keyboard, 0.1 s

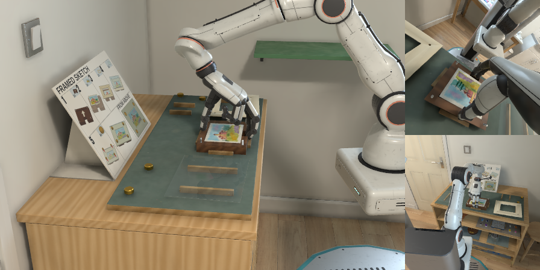R 72 605 1464, -11 99 0, 98 11 -14, 125, tips 21 -6 177, 34 139 178, 9 142 178, -14 57 92, -30 56 82. Base. Camera 664, 0 39 92, 100 1 0

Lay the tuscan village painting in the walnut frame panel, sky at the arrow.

> r7 l1 x2 middle 0 -1 0 little 0 -1 1
